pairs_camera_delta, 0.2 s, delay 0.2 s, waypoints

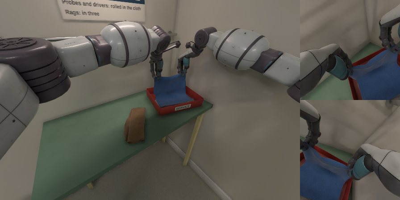R 223 -180 767, -1 87 49, -33 -47 82, 1, tips 22 49 152, 29 69 153, 6 72 153. L 50 -147 716, 13 84 53, 32 47 -82, 1, tips 22 -49 152, 29 -69 153, 6 -72 153. Base. Head -17 33. Camera 439, 0 -84 -55

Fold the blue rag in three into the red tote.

R: position x=-1 y=+2 z=+9 rotation rx=+0.3 ry=+0.0 rz=+0.0 grip=-1 thumb thumb_x=+0 thumb_y=+2 thumb_z=-1 index index_x=+0 index_y=-2 index_z=-1 middle middle_x=+0 middle_y=+0 middle_z=+0 | L: position x=-2 y=+2 z=+9 rotation rx=+0.3 ry=+0.1 rz=-0.2 grip=-1 thumb thumb_x=+0 thumb_y=-1 thumb_z=-1 index index_x=+0 index_y=+1 index_z=+0 middle middle_x=+0 middle_y=-1 middle_z=+1 | base forward=+0 left=+0 turn_left=+0.0
